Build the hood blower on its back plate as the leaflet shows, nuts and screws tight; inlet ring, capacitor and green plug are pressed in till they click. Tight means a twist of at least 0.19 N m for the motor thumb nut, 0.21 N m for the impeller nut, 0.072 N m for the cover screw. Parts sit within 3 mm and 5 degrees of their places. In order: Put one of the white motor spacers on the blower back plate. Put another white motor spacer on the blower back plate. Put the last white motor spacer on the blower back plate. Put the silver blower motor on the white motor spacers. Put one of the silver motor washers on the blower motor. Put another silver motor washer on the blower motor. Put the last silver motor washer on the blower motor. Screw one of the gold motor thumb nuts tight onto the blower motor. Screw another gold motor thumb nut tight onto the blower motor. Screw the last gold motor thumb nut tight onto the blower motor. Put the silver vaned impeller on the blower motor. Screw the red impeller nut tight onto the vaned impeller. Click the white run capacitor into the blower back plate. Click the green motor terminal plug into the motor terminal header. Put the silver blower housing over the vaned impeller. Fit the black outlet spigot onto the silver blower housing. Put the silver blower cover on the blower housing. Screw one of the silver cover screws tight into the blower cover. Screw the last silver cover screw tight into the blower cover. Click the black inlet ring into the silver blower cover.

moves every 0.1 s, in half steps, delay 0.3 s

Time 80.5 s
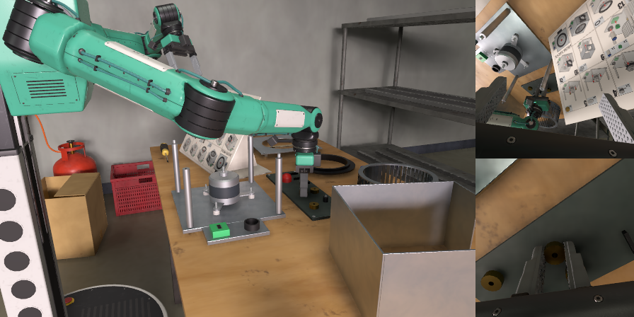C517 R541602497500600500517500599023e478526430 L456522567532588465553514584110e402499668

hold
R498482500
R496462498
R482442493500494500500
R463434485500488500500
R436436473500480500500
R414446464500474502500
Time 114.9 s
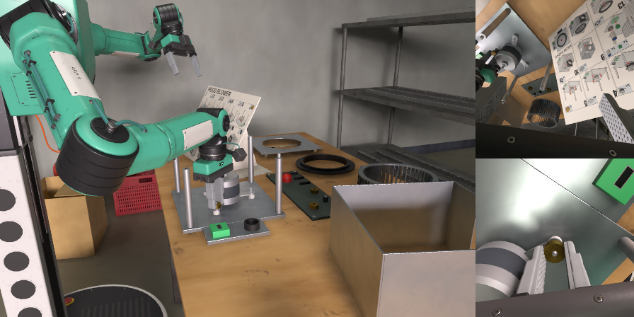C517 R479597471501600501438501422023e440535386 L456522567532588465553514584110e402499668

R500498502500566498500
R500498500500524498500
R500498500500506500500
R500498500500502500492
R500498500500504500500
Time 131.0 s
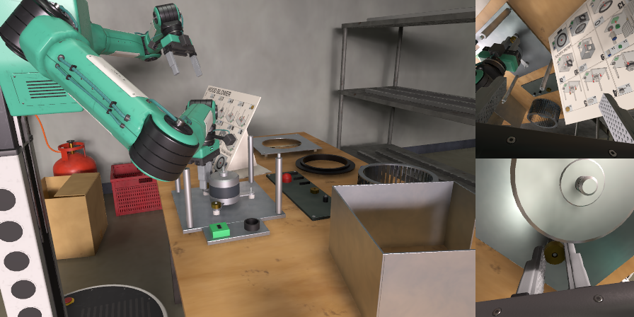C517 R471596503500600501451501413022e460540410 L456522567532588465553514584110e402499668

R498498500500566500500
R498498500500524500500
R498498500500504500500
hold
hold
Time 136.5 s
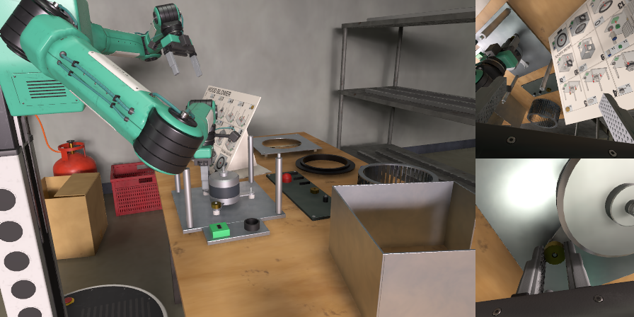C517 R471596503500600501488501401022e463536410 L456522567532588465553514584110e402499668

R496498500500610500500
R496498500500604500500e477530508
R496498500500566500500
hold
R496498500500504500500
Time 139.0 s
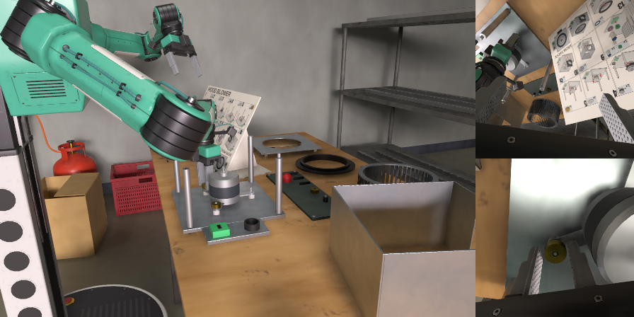C517 R470596503500600501566501425031e467529410 L456522567532588465553514584110e402499667

R498498500500390502500e520466507
R498498500500390502500
R500498498500388500500
R498500498500388500500
R498498500500398500500
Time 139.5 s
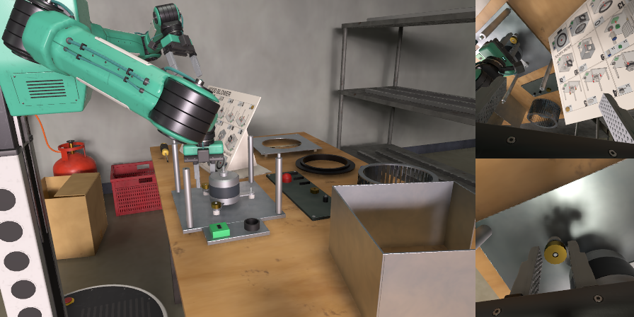C517 R470596503500600501599500516031e472522412 L456522567532588465553514584110e402499667

R498498500500434500500
R498498500
hold
hold
R498498500500500500492
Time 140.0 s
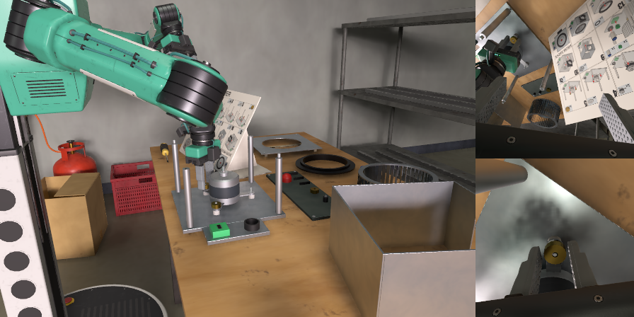C517 R470596503500600501550499587031e475516413 L456522567532588465553514584110e402499668

hold
R498498500500500500492
hold
R498498498500500500492
hold
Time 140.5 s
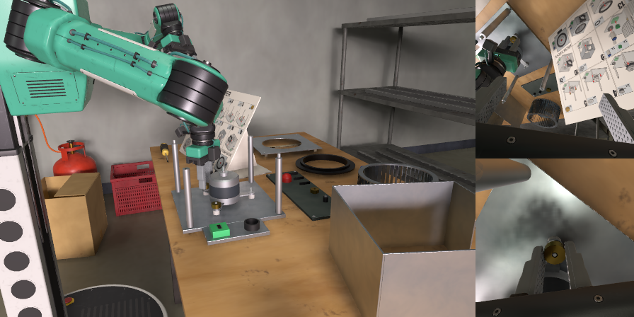C517 R470596503500600500548500588024e475516413 L456522567532588465553514584110e402499668

R498498498500524500500
R498498498500568500500e494512498
R498498498500598500500
R498498498500610500500
R498498498500610500500
R498498498500610500500
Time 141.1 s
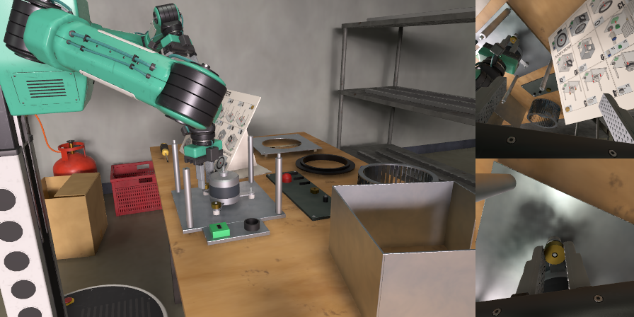C517 R470596503500600501573500568022e474517413 L456522568532588465553514584110e402499668

R498498498500612500500e486526497
R496498498500612500500
R496498498500612500500
R496498498500610500500
R496498498500610500500
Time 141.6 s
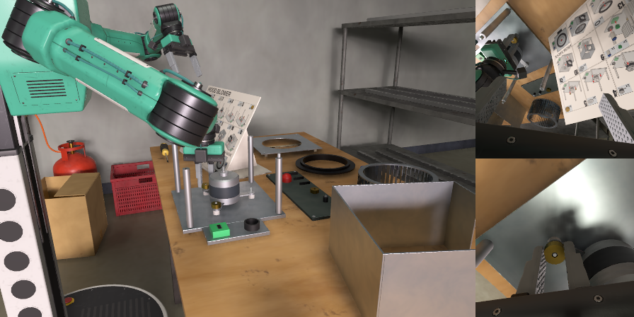C517 R471596503500600501597501474022e470524411 L456522568532588465553514584110e402499668

R496498498498610500500e486528501
R496498500498612500500
R496498500500610500500
R496498500500610500500
R496498500500610500500
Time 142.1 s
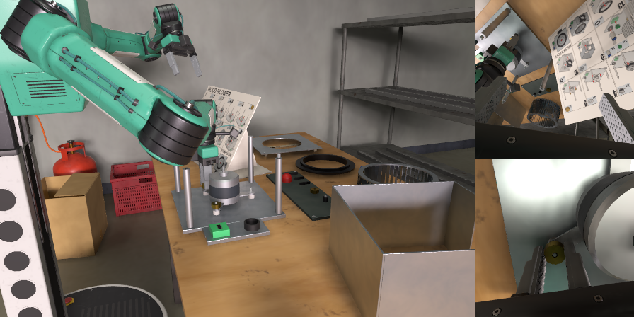C517 R471596503500600501529501404022e465532410 L456522567532588465553514584110e402499668

R494498500500612500500e480530505
R494498500500610500500
R494498500500610500500
R494498500500610500500
R496498500500586500500
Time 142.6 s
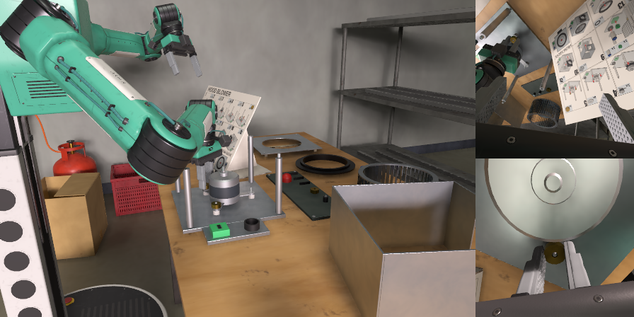C517 R471596503500600501434501425022e460540410 L456522567532588465553514584110e402499667

R496498500500544502500
hold
hold
R496498500500498500510
R496498500500498500509
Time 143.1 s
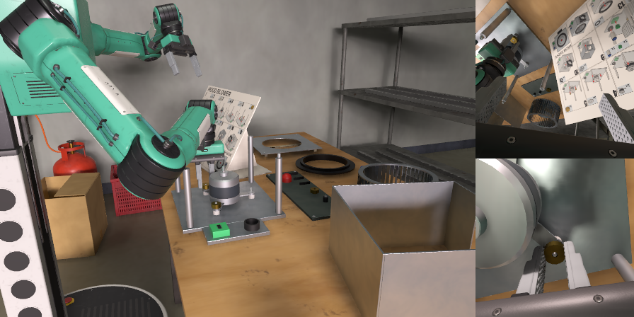C517 R471596503500600501401500485022e454548411 L456522567532588465553514584110e402499667

hold
hold
R498498500500492500500
R498498500500456500500e518480499
R498498500500414500500
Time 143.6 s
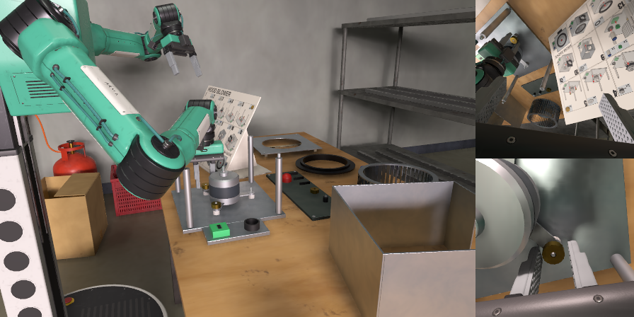C517 R470596503500600501401500484031e454548411 L456522567532588465553514584110e402499667

R500498500500394500500
R498498500500390502500
R498498498500390500500
R498498498502390500500
R498498500500388500500e524464500
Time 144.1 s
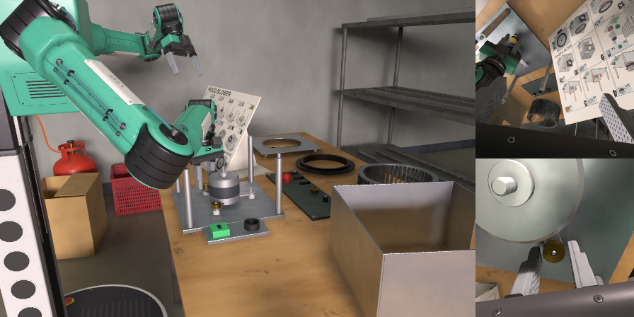C517 R470596503500600501428500430031e458543410 L456522567532588465553514584110e402499667

R500498500500388500500
R500498500500390500500
R498498500500390500500
R498498500500390500500
R498498498500390502500e522468504
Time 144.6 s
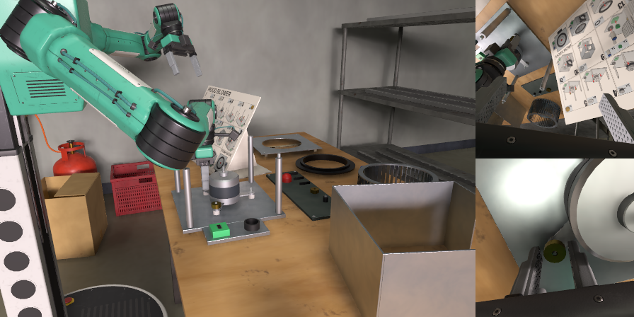C517 R470596503500600501521501402031e464534410 L456522567532588465553514584110e402499667

R498498498500390502500
R500498500502390500500
R498498500502390500500
R498498498500390500500e518468507
R498498500500390500500
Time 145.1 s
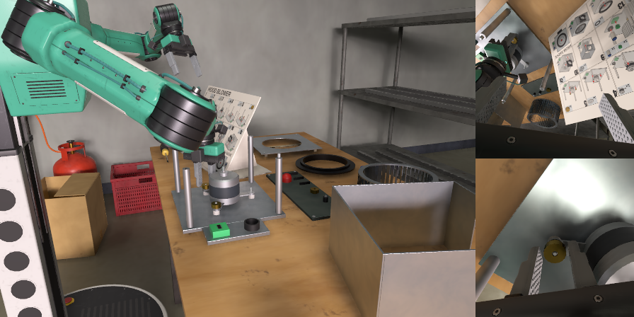C517 R470596503500600500594500466031e469526411 L456522567532588465553514584110e402499668

R500498500500390500500
R498500500500390500500
R498498500500396500500
R498498500500434500500
R498498500500474500500
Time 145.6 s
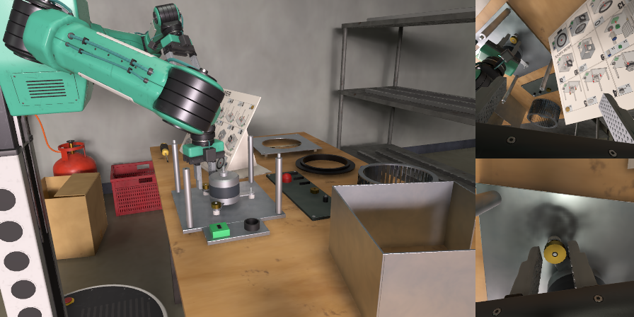C517 R470596503500600501579499562031e473519412 L456522567532588465553514584110e402499667

hold
hold
R498498498500502500492
hold
R498498498500500500492
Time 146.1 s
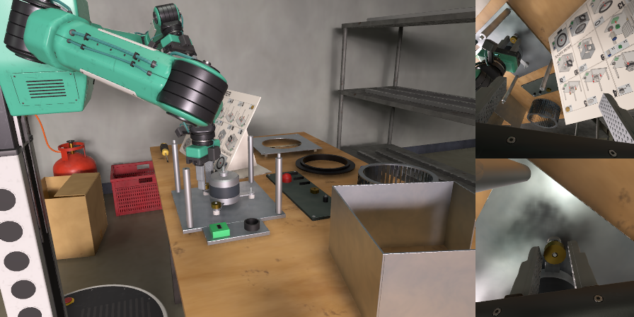C517 R470596503500600501549499587031e475516413 L456522567532588465553514584110e402499667

hold
R498498498500508500492
R498498500500546500500e498508502
R498498500500586500500
R498498498500606500500
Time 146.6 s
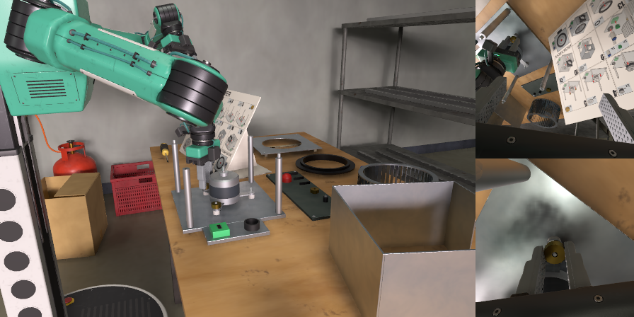C517 R470596503500600501549499587023e475516413 L456522568532588465553514584110e402499668

R498498498500608500500
R498498498500610500500e488524497
R498498498500612500500
R496498498500612500500
R496498498500610500500
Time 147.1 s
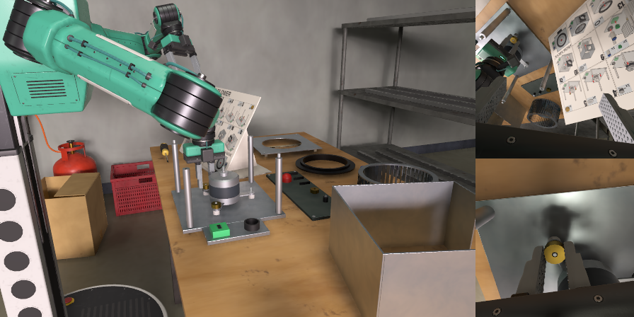C517 R470596503500600501597500524022e472521412 L456522568532588465553514584110e402499668

R496498498500610500500
R496498498500610500500
R496498498500610500500e486524501
R496498500500612500500
R496498500500612502500
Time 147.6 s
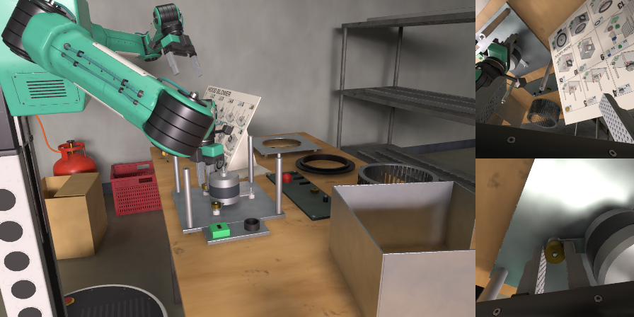C517 R471596503500600501572501430022e468528410 L456522568532588465553514584110e402499668

R496498500500610502500
R496498500500610500500
R496498500500610500500
R496498500500610500500
R496498500500612500500e479530507
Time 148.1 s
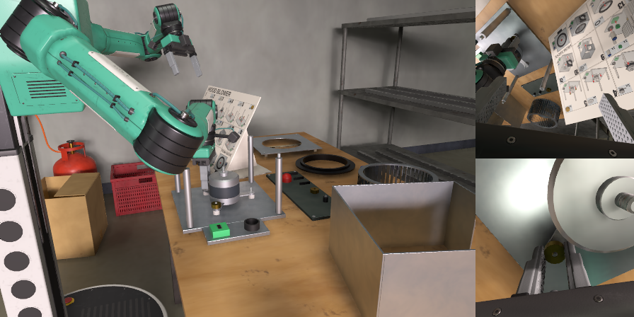C517 R471596503500600501478501402022e463536410 L456522567532588465553514584110e402499667

R496498500500610500500
R496498500500602500500
R496498500500564500500
R496498500500526500500
hold
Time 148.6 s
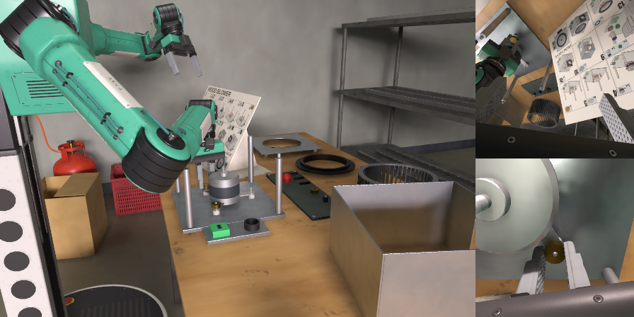C517 R471596503500600501406500466022e457544410 L456522567532588465553514584110e402499667

hold
R496498500500498500510
R496498500500498500509
hold
hold
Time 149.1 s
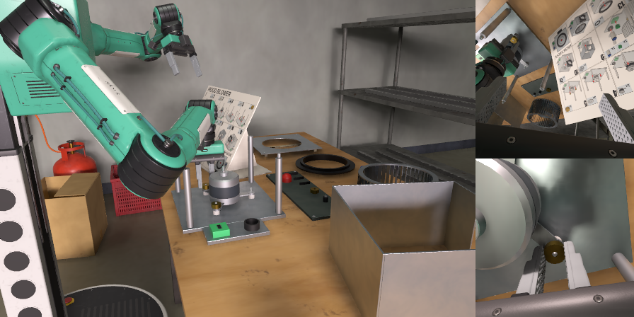C517 R471596503500600501401500486022e454548411 L456522567532588465553514584110e402499667

R498500500500492500500
R498500500500454500500
R498498500500414500500
R500496500500394500500
R500498500500390500500e530462498
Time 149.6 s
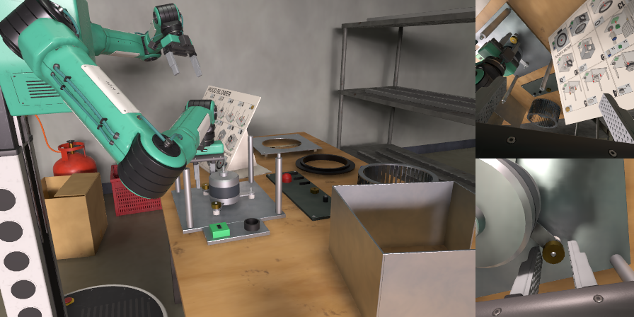C517 R470596503500600501402500480031e454547411 L456522567532588465553514584110e402499667

R498498500500390500500
R498498498500388502500
R498498500500388502500
R500498500502390500500
R498498500502390500500e522466500
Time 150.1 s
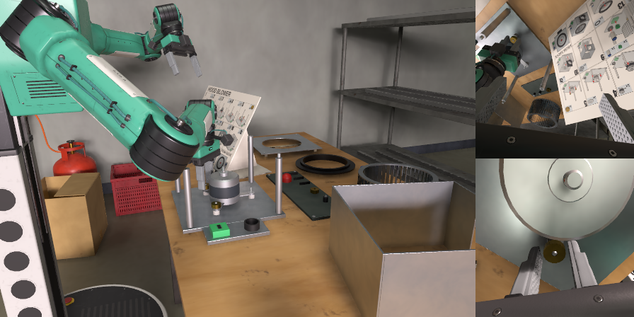C517 R470596503500600500462500408031e461539410 L456522567532588465553514584110e402499667

R498498498500390500500
R498498498500390500500
R498498500500390500500
R500498500500390500500
R498498500500388500500e520466505
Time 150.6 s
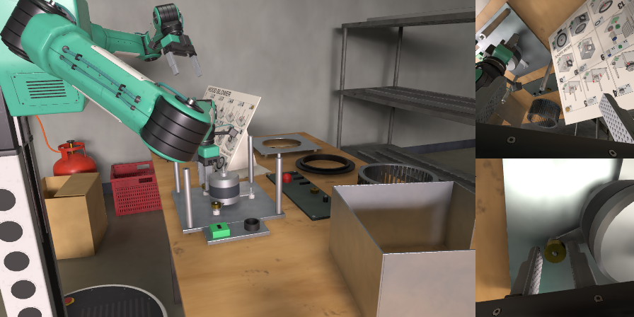C517 R470596503500600501558500418031e466531410 L456522567532588465553514584110e402499667

R498498500500388502500
R498498500500390502500
R500498500502390500500
R500498498502388500500
R498498498500390500500e517468509
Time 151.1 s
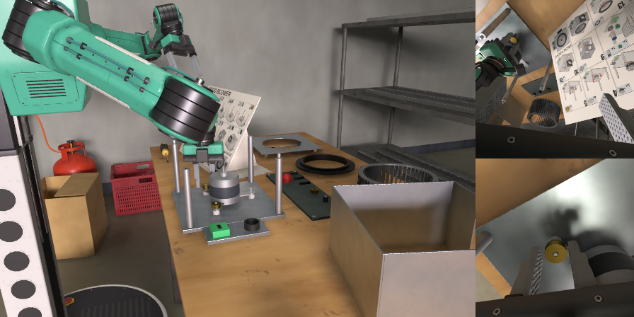C517 R470596503500600500600500506031e471523412 L456522567532588465553514584110e402499667

R498498500500398500500
R498498500500434500500
R498498500500476500500
R498498500500496500500
hold
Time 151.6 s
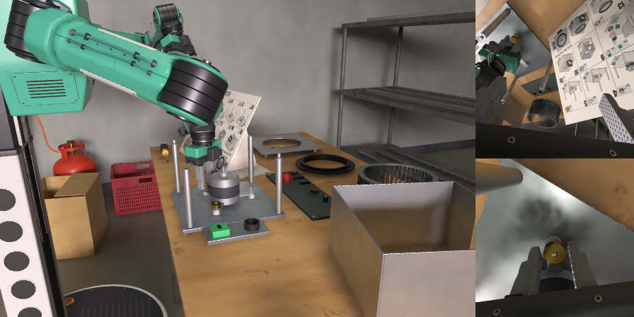C517 R470596503500600501552499585031e475515413 L456522567532588465553514584110e402499667

R498498498500500500492
hold
R498498500500500500492
hold
R498498500500508500492
R498498500500546500500
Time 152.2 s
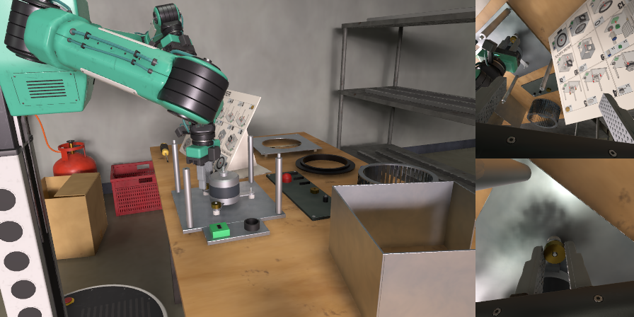C517 R470596503500600501548499588024e475515413 L456522568532588465553514584110e402499667

R498498500500586500500
R498498498500606500500
R498498498500610500500
R498498498500610500500e488524497
R498498498500610500500
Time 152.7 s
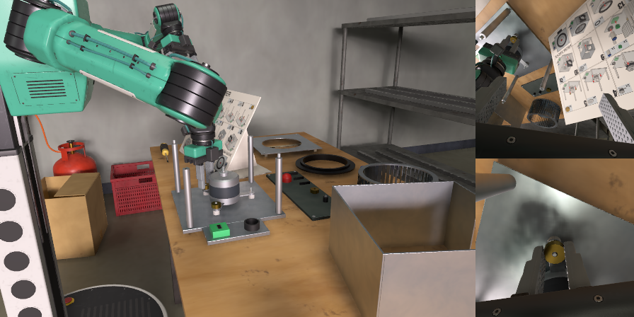C517 R470596503500600501573500568023e474517412 L456522567532588465553514584110e402499667

R498498498500610500500
R496498498498610500500
R496498498498612500500
R496498498500612500500
R496498500500610500500e484526499
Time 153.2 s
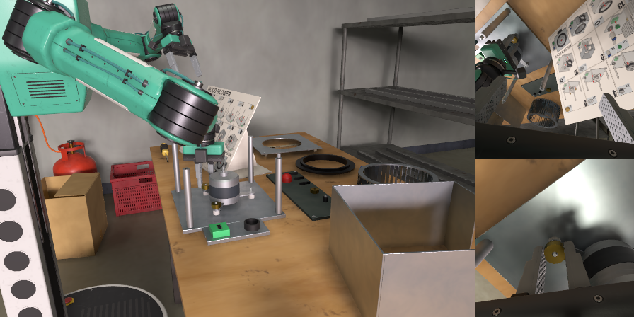C517 R470596503500600501597501475022e470525411 L456522568532588465553514584110e402499668

R496498500500610500500
R496498500500612500500
R496498500500612500500
R496498500500610500500
R496498500500610500500e482528505
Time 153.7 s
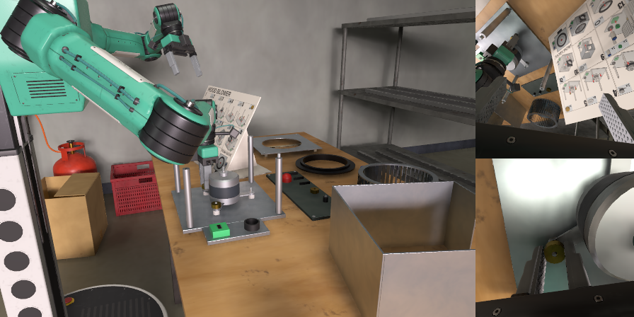C517 R471596503500600501530501405022e465532410 L456522567532588465553514584110e402499668

R496498500500610500500
R496498500500610500500
R496498500500610500500
R496498500500604500500
R496498500500566500500
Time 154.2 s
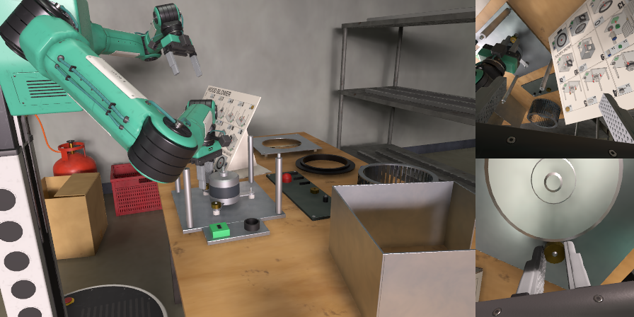C517 R471596503500600501434501425022e459541410 L456522567532588465553514584110e402499668

hold
hold
hold
R496498500500500500510
R496498500500500500509
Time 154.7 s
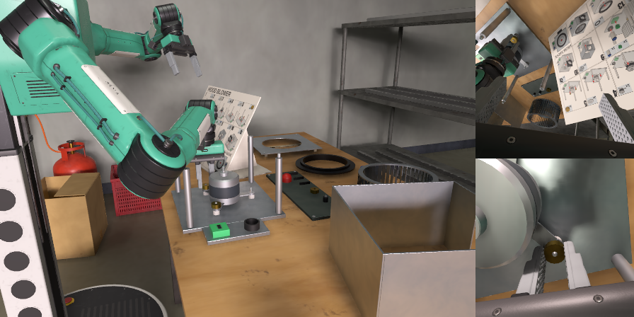C517 R471596503500600501401500484022e454548411 L456522567532588465553514584110e402499668

hold
hold
R498498500500474500500e514486501
R498498500500432500500
R500498500500402500500
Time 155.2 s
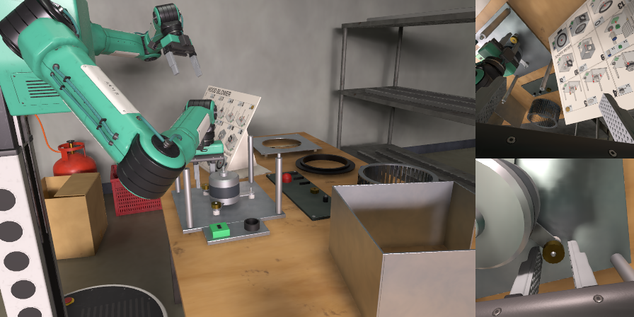C517 R470596503500600501401500485031e454548411 L456522567532588465553514584110e402499668

R498498500500392502500
R498498500500390502500
R500498498502390500500
R500498498502390500500e526462498
R498498500500390500500
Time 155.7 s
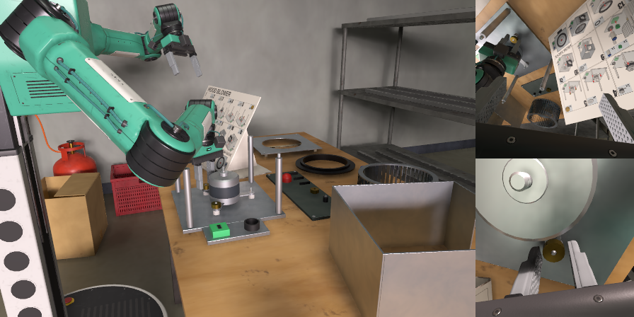C517 R470596503500600500436500423031e459542410 L456522567532588465553514584110e402499667

R498498500500390500500
R498498500500390500500
R498498500502390500500
R498498500502388500500
R498498498500390500500e520466505
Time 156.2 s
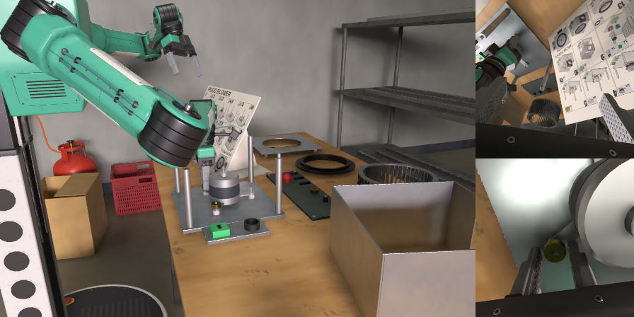C517 R470596503500600500531500405031e465533410 L456522567532588465553514584110e402499667

R500498498500390500500
R500498500500390500500
R498498500500390500500
R498498500500388500500
R498498500500390500500e519468509
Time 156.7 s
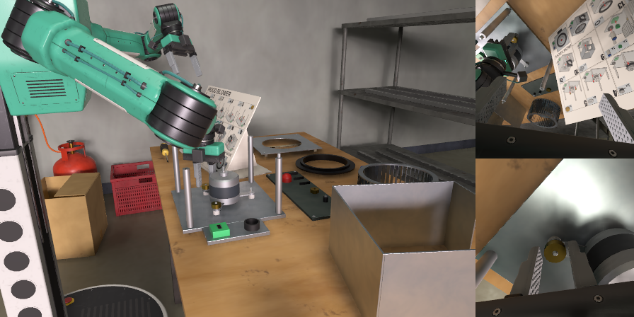C517 R470596503500600501597500475031e470525411 L456522567532588465553514584110e402499667

R500498500500390500500
R498498500500390502500
R498498498500414502500
R498498500500456500500
hold
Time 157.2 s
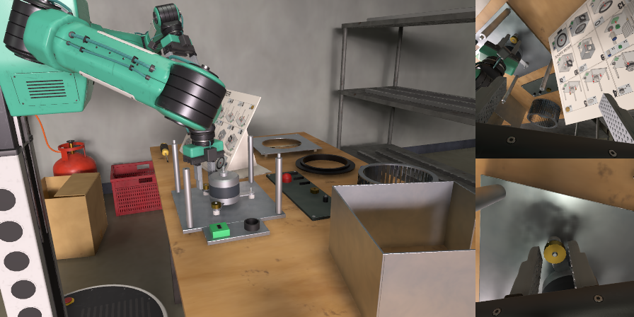C517 R470596503500600501572499570031e474517413 L456522567532588465553514584110e402499668

R498498500
hold
R500498498500502500492
hold
R498498500500500500492
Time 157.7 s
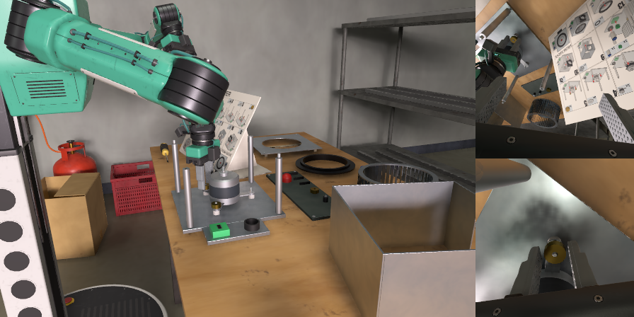C517 R470596503500600501549500587031e475515413 L456522567532588465553514584110e402499667

hold
R498498500500500500492
hold
R498498500500524500500
R498498500500568500500
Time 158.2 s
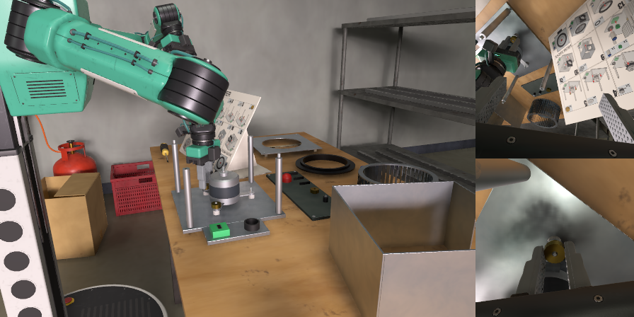C517 R470596503500600501549500587023e475515413 L456522567532588465553514584110e402499667

R498498500500598500500
R498498498500608500500e488522495
R498498498500610498500
R498498498500612498500
R498498498500612500500
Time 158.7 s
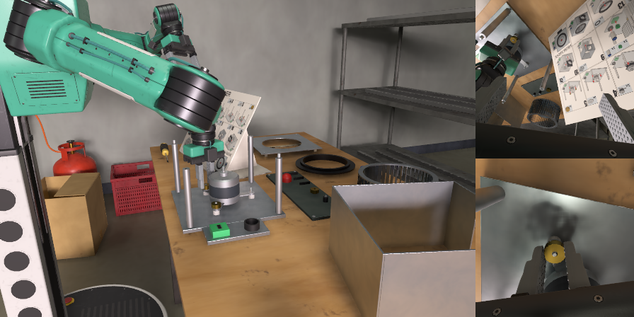C517 R470596503499600501586500552022e473518412 L456522567532588465553514584110e402499667

R496498500500610500500
R496498500500610500500
R496498500500612500500e486526499
R496498500500612500500
R496498500500610500500
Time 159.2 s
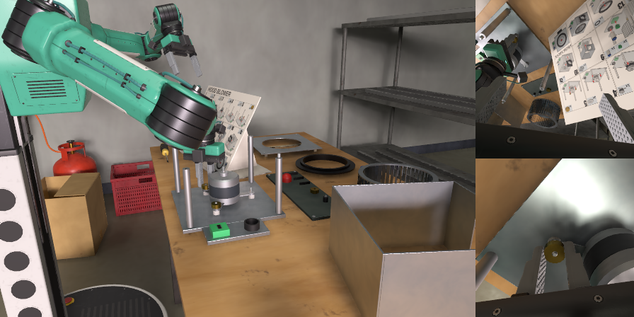C517 R471596503500600501589501455022e469526411 L456522567532588465553514584110e402499668

R496498500500610500500
R496498500500610500500
R496498500500610500500
R496498500500610500500e482528503
R496498500500612500500
